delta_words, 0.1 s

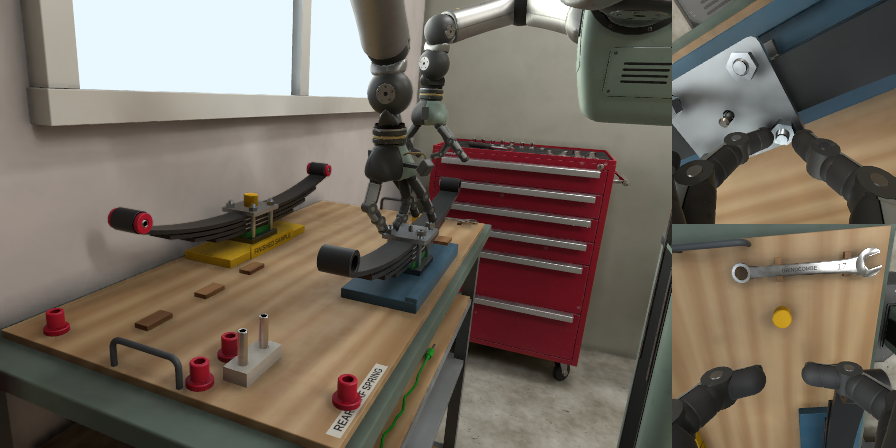R 242 155 1282, 1 100 0, 91 0 -41, 23, tips 0 -21 128, 23 98 133, 0 20 131, -23 102 129. L 109 229 872, 7 100 4, -82 8 -56, 13, tips 0 15 144, 23 -88 140, 0 -15 146, -23 -87 141. Base. Camera 343, 1 26 97, 100 -5 0

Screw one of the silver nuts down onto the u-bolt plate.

R near 1t500499500i500504496m500500500r500500500 L right 2 down 1 near 3 tipaway 2 cw 28 tipleft 1 close 12t500498500i500501501m500506498r500500500 B499500500
